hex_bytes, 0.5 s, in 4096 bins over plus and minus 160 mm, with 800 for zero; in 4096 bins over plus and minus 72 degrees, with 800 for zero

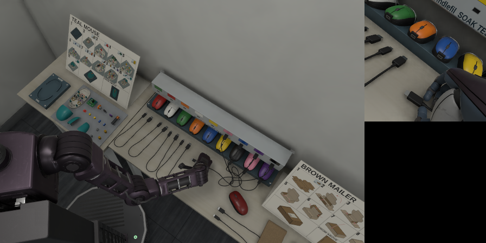R 98 1296 414, -16 98 8, 49 0 87, 4, tips 15 27 90, 15 52 92, 6 37 62, -8 33 55, -18 33 50. Base. Camera 1293, 2 90 43, 100 -2 0

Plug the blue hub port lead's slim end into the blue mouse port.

800800800800800800FFF8018407FF80779A7F4800800800800800800800800800800800800
